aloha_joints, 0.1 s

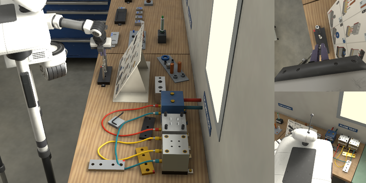R joints -103 102 78 139 98 95 -105, 537 247 175, 15 40 -90, 93 -36 0, 7. Torso joints 664. Base. Camera 158 -1522 1230, 25 77 -59, 95 -32 -1
[-1.798, 1.782, 1.365, 2.428, 1.702, 1.662, -1.840, 0.07, 0.664, 0.000, 0.000, 0.000]

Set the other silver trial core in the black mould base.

[-1.795, 1.755, 1.450, 2.450, 1.781, 1.636, -1.876, 0.00, 0.664, 0.000, 0.000, 0.000]
